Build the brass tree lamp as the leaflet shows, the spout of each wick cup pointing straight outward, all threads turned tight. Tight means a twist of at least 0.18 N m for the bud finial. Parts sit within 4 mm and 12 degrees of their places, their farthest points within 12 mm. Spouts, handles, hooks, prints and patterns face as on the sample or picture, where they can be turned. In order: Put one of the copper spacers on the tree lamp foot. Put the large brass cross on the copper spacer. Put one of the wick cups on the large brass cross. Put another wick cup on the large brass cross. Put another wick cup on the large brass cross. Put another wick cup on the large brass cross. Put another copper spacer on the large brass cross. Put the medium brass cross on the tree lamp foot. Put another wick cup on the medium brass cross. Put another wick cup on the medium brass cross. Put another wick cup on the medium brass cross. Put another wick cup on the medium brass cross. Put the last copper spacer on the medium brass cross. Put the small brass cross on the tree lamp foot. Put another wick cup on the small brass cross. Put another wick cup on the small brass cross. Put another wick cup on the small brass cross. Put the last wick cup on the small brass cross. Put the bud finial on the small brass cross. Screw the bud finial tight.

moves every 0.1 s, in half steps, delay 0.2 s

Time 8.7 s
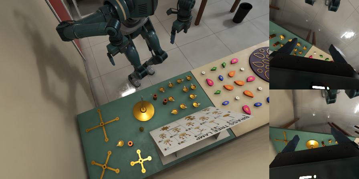C563 R464669389500600501575500566110e394632410 L550671422500600500575500566110e591612485

hold
R503500499
R507504498501504498500
R516508495499512496500
R529514491499520491500e508510488
R540520488500526487500e512518483
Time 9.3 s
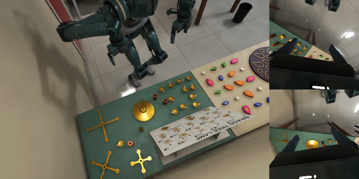C563 R465670388501600501577499563110e395634409 L550671422500600500575500566110e591612485

R549526485503534484500e515526480
R558530484506542481500e518538479
R564534486508550475500e519542475
R568538485513556473500e518550483
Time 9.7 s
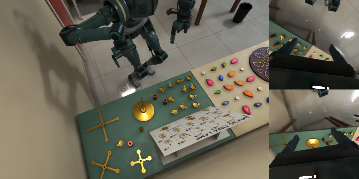C563 R475675385512599501589489543110e398639404 L550671422500600500575500566110e591611485

R567542483518564472500e517562487
R565542482523570470500e510568495
R559546482529576470500e507572504
R549546479534582469500e504572514
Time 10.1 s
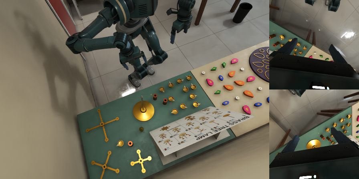C563 R489683382532595503595468498110e402652401 L550670422500600500575500566110e591612485

R537546472537584470500e498574525
R523548470539584471500e492574535
R509548467541584474500e488566542
R496550467542580476500e486560548
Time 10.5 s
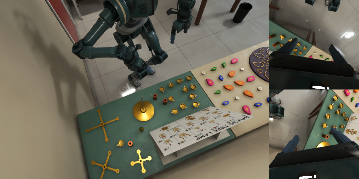C563 R497693377553585501567459438110e402667406 L550671422500600500575500566110e591611485

R484546467539576479500e485552550
R475544468536570482500e483544551
R469540473530562485500e483534549
R468536476525552487500e485524544
